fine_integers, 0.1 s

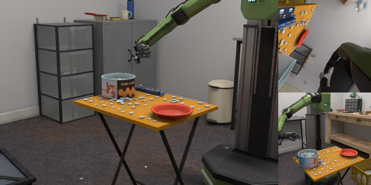R 337 -533 181, 100 4 -5, -4 100 4, 3, tips 17 33 107, 19 58 108, 7 44 67, -10 41 59. Base. Camera 1781 613 444, -77 -60 -24, -62 79 1
33659,-53308,18092,-1,16231,670,320,1727,3298,10656,1854,5845,10787,671,4390,6679,-989,4143,5936,0,0,0

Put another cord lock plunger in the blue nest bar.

33730,-53299,15448,-32,16213,722,5,1727,3474,10484,1922,5465,10591,668,4389,6650,-991,4140,5945,-1,0,-2
